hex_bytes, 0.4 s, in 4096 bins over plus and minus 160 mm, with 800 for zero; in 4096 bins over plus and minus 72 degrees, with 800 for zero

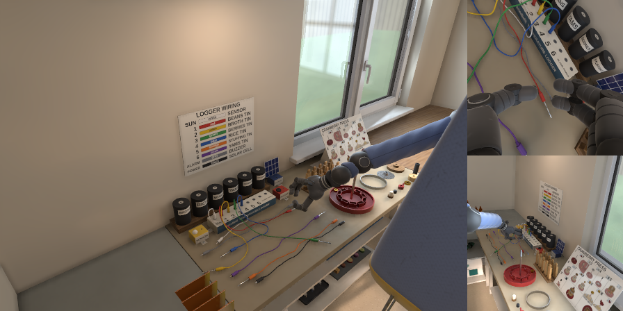R 255 813 1117, -62 69 38, 3 -46 89, 23, tips 0 -23 158, 15 22 160, -15 22 160. Base. Camera 937, -1 46 89, 100 3 0

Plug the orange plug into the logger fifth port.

46F78256696B66F682D9F800800800800800800800800800800800800
